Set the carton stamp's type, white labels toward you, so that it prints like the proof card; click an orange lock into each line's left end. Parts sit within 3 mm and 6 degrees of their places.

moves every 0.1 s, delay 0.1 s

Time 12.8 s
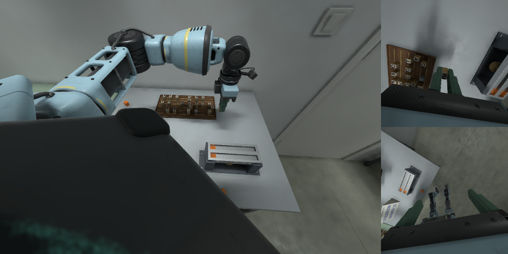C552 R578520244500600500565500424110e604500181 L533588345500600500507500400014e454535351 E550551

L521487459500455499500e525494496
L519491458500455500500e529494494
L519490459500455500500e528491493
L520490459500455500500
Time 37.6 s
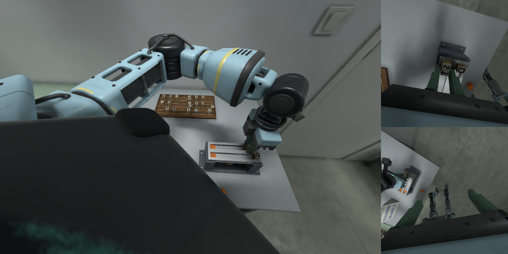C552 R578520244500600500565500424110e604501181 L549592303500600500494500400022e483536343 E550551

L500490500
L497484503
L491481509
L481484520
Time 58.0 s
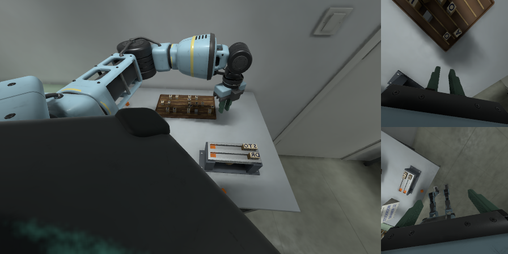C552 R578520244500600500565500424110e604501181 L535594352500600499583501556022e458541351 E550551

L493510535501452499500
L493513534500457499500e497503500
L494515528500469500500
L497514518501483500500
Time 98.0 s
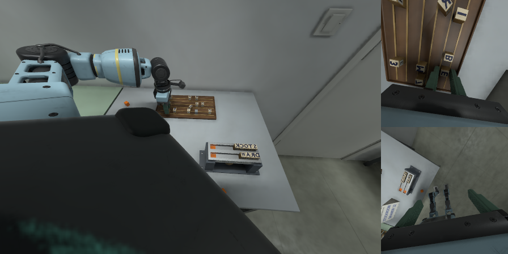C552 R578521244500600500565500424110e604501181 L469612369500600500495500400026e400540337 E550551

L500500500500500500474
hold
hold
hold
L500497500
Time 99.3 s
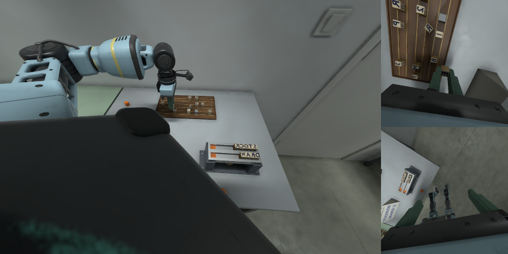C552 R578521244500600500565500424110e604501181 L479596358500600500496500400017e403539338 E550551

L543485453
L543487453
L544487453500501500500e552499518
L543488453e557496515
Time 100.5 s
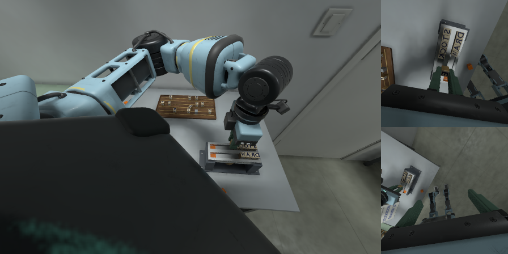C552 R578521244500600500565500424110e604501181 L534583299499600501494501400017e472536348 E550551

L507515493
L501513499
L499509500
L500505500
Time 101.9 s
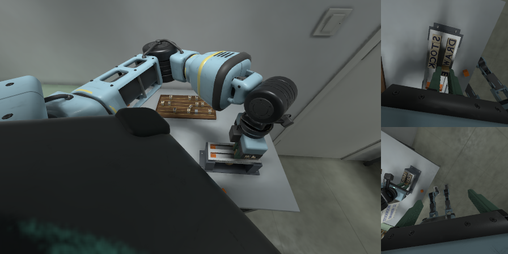C552 R578521244500600500565500424110e604501181 L537590296500600500494500400017e478540346 E550551

L500504500
L500505500
L501506500
L502506500
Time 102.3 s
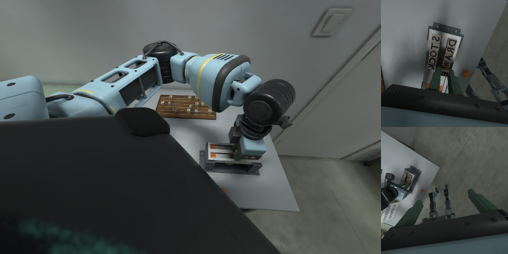C552 R578521244500600500565500424110e604501181 L537591296500600500494500400017e478541346 E550551

L503505500
L502503500
hold
hold
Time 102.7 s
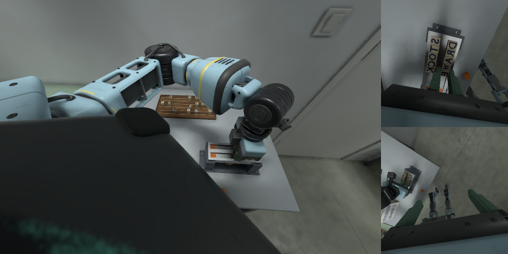C552 R578521244500600500565500424110e604501181 L538593296500600500494500400017e478542345 E550551

L500500500
hold
L500500500500500500510
L500500500500500500505
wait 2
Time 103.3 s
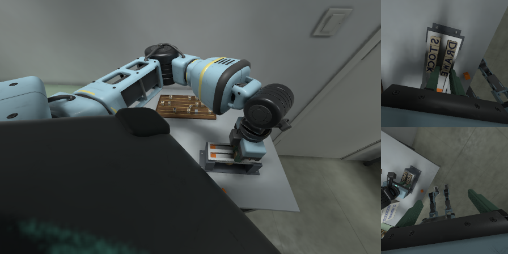C552 R578521244500600500565500424110e604501181 L538593296500600500494500400022e478542345 E550551

L500497500
L500490500
L499484505
L496481513
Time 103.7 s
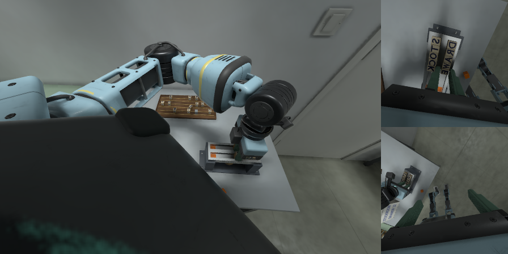C552 R578521244500600500565500424110e604501181 L538591296500600500494500400022e478541345 E550551

L491485528e477489508
L485494545
L481504557
L480508562500499500500
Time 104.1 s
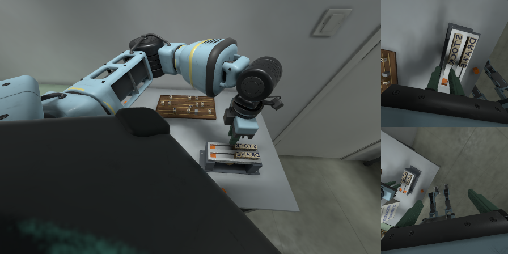C552 R578521244500600500565500424110e604501181 L533586311500600500494500400022e469538349 E550551

L480510564
L480510564e460501503
L480510565e467500501
L480510565e473501500
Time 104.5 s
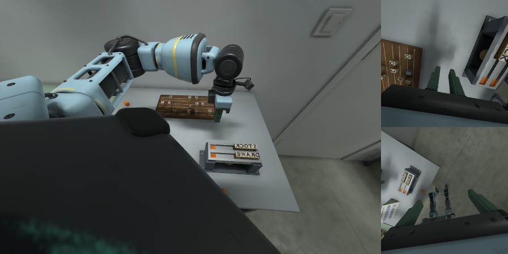C552 R578521244500600500565500424110e604501181 L524590339500600499495499400022e450539351 E550551

L479510565501499500500e479502499
L480510565e483503498
L480510566e491502499
L480512564e498503500
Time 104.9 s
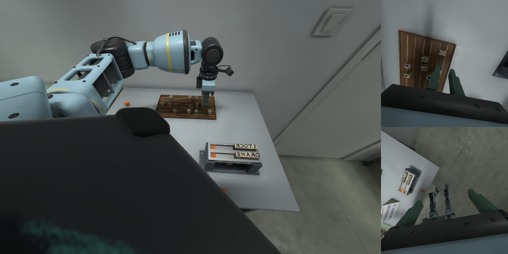C552 R578521244500600500565500424110e604501181 L515595367500600500496500400022e440541351 E550551

L483512557e502504500
L486513546e507504501
L490515532
L495514519
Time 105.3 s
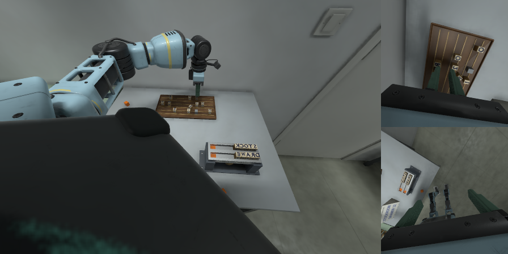C552 R578521244500600500565500424110e604501181 L508600389500600499496499400022e440542351 E550551

L499511510
L500509504
L500505501
L500502500
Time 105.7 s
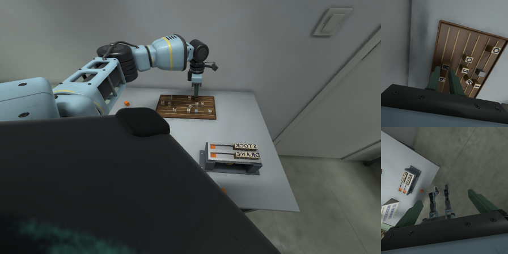C552 R578521244500600500565500424110e604501181 L507605393500600500495500400022e442544351 E550551

hold
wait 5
L501507498500500500504
L501514498
L501517499
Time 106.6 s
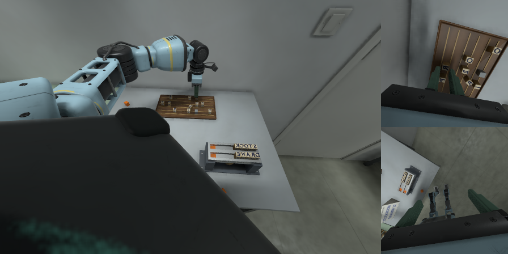C552 R578521244500600500565500424110e604501181 L507606393500600500496500400022e442544351 E550551

L500514500
L500509499
hold
hold
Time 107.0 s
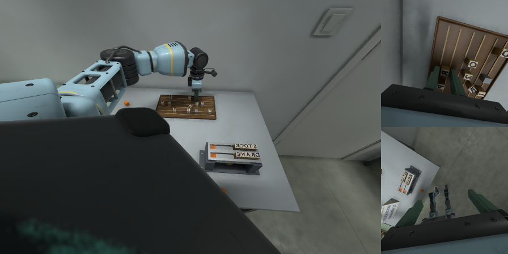C552 R578521244500600500565500424110e604501181 L507612393500600500496500400026e442547351 E550551

hold
L500499501500500500474
hold
L500500500
hold
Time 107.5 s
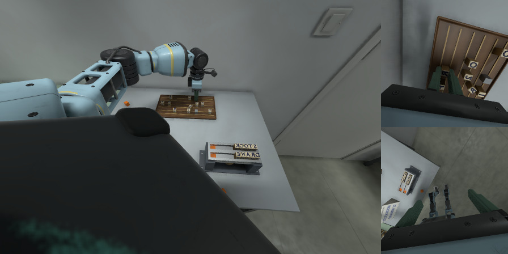C552 R578521244500600500565500424110e604501181 L507612393500600500496500400017e442547351 E550551

L500497500
L500490500
L500481499
L501474496
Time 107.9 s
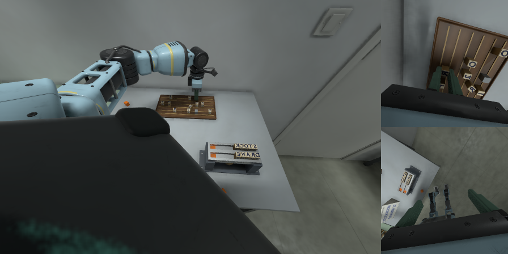C552 R578521244500600500565500424110e604501181 L507610393500600500495500400017e442546351 E550551

L505471484
L510474466e492488500
L514479450e493489500
L517483440
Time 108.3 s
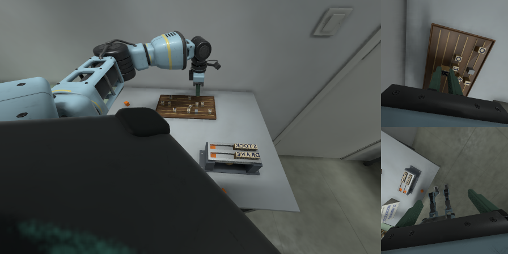C552 R578521244500600500565500424110e604501181 L509599385500600501496501400017e439542351 E550551

L518486437
L520487435
L519487435e516495501
L519487435499501500500e522494501
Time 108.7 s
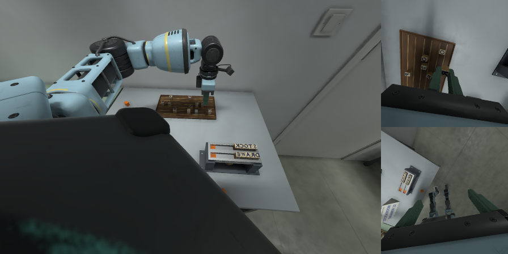C552 R578521244500600500565500424110e604501181 L517592359500600501495501400017e440540351 E550551

L520487435e528495501
L519489436e533496500
L519488437e538495498
L519488437e544495495
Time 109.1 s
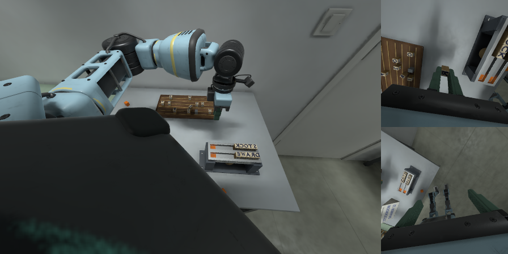C552 R578521244500600500565500424110e604501181 L526586331500600501495501400017e451538351 E550551

L516494444e540496494
L513502456499501500500
L509510471
L504515487
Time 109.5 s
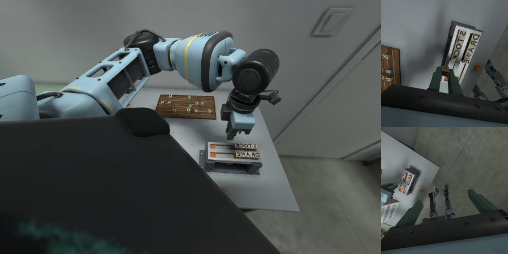C552 R578520244500600500565500424110e604501181 L533583308500600500494500400017e467536349 E550551

L501514497
L500509500
L500505500
hold
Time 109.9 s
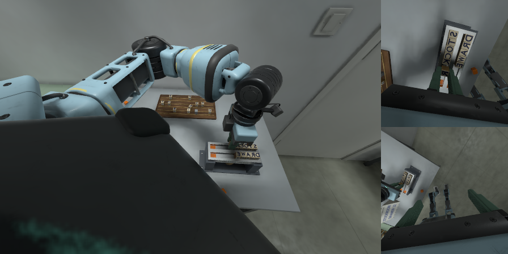C552 R578520244500600500565500424110e604501181 L534589304500600500494500400017e470539348 E550551

hold
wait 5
L500501501
L500502501
L500503501
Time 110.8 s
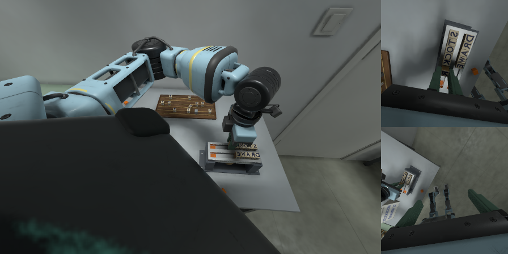C552 R578520244500600500565500424110e604501181 L534589304500600500494500400017e470539348 E550551

L500504500
L501505500
L502505500
L503505500
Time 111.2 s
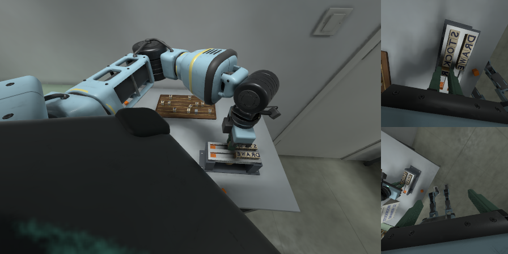C552 R578520244500600500565500424110e604501181 L534591304500600500494500400017e470540348 E550551

L503505500
L502504500
hold
hold
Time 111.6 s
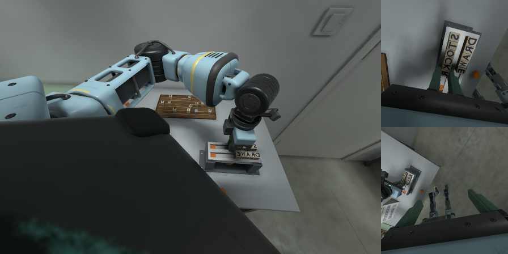C552 R578520244500600500565500424110e604501181 L535593304500600500494500400017e471541348 E550551

hold
L500500500500500500510
L500500500500500500505
hold
hold
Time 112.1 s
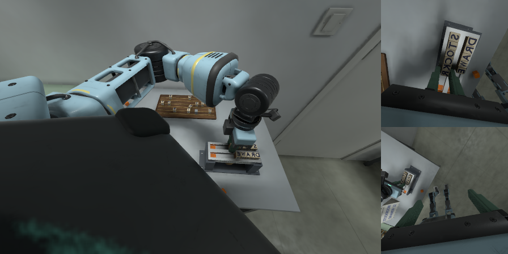C552 R578520244500600500565500424110e604501181 L535593304500600500494500400022e471541348 E550551

L500497500
L500491500
L498485503500499500500
L495482509500498500500
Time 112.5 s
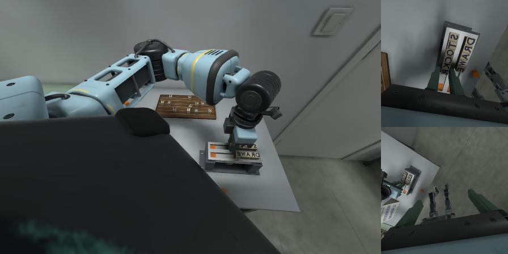C552 R578520244500600500565500424110e604501181 L535591304500600500494500400022e471540348 E550551

L490485521500494500500
L482494536500487500500e466494507
L476504547500480500500
L473509553500476500500
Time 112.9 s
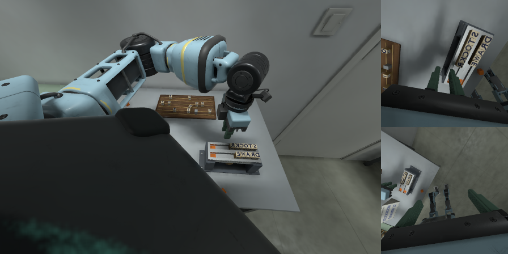C552 R578521244500600500565500424110e604501181 L529586316500600500508500400022e462538350 E550551

L472512556500473501500
L472512556500473500500
L472512556500473500500e461502497
L471513557501473500500e466500496
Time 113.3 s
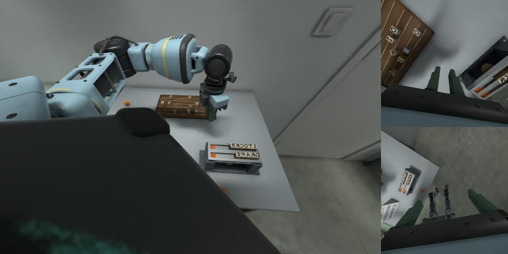C552 R578521244500600500565500424110e604501181 L517591340500600499546499411022e442540351 E550551

L473513556501474500500e473499496
L474513553500475500500
L478512546500479500500
L482515536501485501500
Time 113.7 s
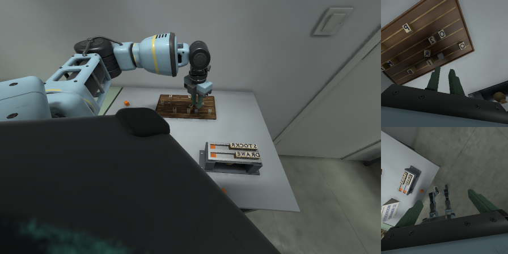C552 R578520244500600500565500424110e604501181 L505597363500600499576499435022e429540349 E550551

L488514524501491500500
L493513514
L496511507500499500500
L499508502
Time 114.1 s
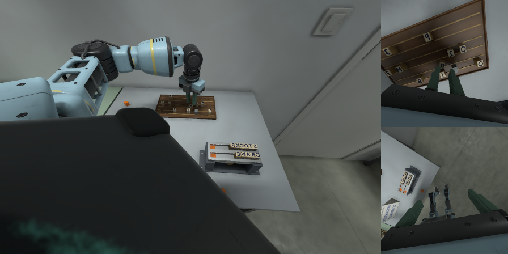C552 R578520244500600500565500424110e604501181 L500603373500600500583500444022e427542349 E550551

L500504500
L500502500
hold
hold
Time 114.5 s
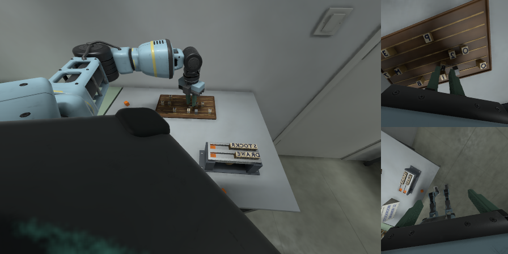C552 R578520244500600500565500424110e604501181 L500604373500600500583500444022e427542349 E550551

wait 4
L499507502
L498514504
L498517504
L500515501
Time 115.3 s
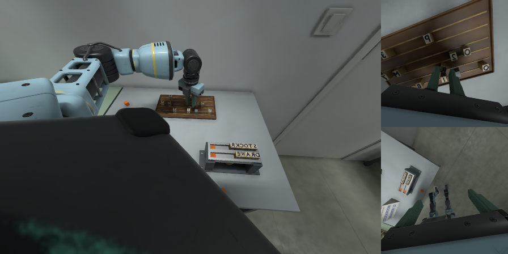C552 R578520244500600500565500424110e604501181 L499607374500600500583500444022e427543349 E550551

L500510500
hold
hold
hold
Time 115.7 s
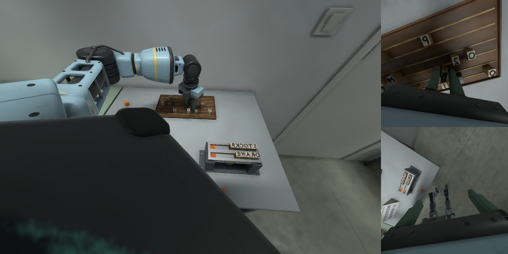C552 R578520244500600500565500424110e604501181 L499612374500600500583500444022e427545349 E550551

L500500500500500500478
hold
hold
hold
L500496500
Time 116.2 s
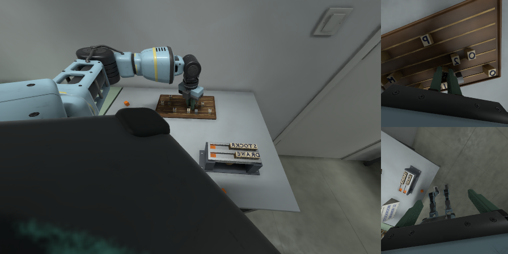C552 R578520244500600500565500424110e604501181 L499611374500600500583500444014e427545349 E550551

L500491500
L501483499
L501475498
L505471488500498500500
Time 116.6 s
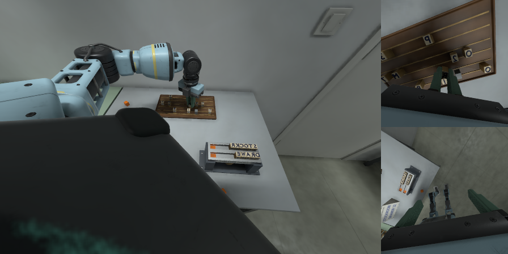C552 R578520244500600500565500424110e604501181 L500606374500600500583500444014e427544349 E550551

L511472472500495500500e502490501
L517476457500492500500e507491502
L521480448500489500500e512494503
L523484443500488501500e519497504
